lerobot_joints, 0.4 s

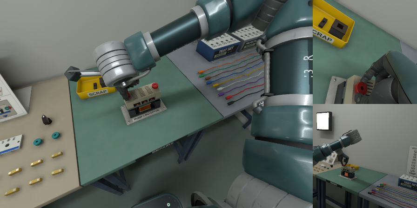R joints 123 30 -116 125 -108 76 -73, 475 -29 123, 0 0 -100, 98 -19 0, 10, tips 15 29 124, 16 62 125, 6 45 63, -10 42 56, -22 42 51. Torso joints 648. Base. Camera 125 -28 483, 59 -20 -78, -32 -95 0
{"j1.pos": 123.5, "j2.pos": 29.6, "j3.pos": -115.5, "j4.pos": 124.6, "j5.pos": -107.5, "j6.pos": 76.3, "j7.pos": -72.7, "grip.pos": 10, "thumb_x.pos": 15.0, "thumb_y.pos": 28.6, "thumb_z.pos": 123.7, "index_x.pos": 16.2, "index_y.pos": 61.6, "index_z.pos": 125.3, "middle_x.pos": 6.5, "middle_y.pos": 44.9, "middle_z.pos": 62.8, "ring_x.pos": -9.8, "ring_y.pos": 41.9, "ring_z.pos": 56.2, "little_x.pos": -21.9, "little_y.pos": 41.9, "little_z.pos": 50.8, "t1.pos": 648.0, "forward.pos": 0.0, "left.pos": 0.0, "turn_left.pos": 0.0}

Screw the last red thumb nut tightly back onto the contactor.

{"j1.pos": 122.3, "j2.pos": 19.1, "j3.pos": -114.9, "j4.pos": 115.5, "j5.pos": -94.3, "j6.pos": 91.8, "j7.pos": -45.4, "grip.pos": 0, "thumb_x.pos": 17.2, "thumb_y.pos": 49.6, "thumb_z.pos": 116.8, "index_x.pos": 19.3, "index_y.pos": 39.8, "index_z.pos": 116.4, "middle_x.pos": 6.5, "middle_y.pos": 45.0, "middle_z.pos": 62.7, "ring_x.pos": -9.9, "ring_y.pos": 42.1, "ring_z.pos": 56.0, "little_x.pos": -21.4, "little_y.pos": 41.3, "little_z.pos": 50.9, "t1.pos": 649.8, "forward.pos": -0.1, "left.pos": -0.1, "turn_left.pos": 0.0}
